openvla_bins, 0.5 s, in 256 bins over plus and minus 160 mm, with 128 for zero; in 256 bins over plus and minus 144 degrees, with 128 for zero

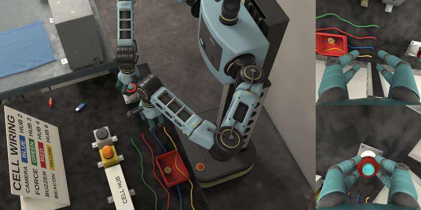R -115 -72 1643, 2 53 85, 75 -57 34, 26, tips 19 -21 130, 19 21 130, -19 23 131, -19 -24 131. L -23 58 1462, 2 53 85, -49 -74 47, 41, tips 19 28 131, 19 -28 132, -19 -28 131, -19 28 131. Base. Camera 2344, -2 -53 -85

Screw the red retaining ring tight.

128 128 128 129 158 176 25 128 128 128 128 128 128 128 128 128 128 128 128 128 128 128 128 128 128 92 128 128 128 128 128 128 128 128 128 128 128 128 128 128 128
